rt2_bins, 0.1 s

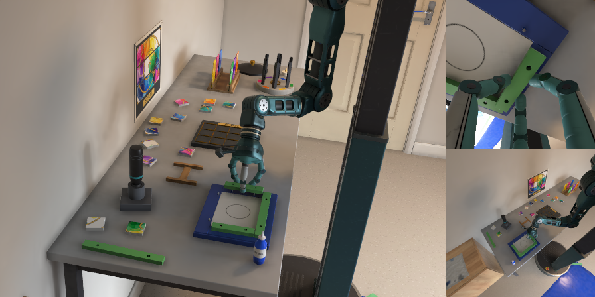R 229 261 50, 1 0 -100, 5 -100 0, 30, tips 0 -25 153, 20 11 152, -20 11 152. Base. Camera 35 1629 916, 17 -86 -48, -97 -23 8

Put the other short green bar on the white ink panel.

0 127 128 126 128 128 130 229 128 128 128 128 128 128 128 128 128 128 128 128
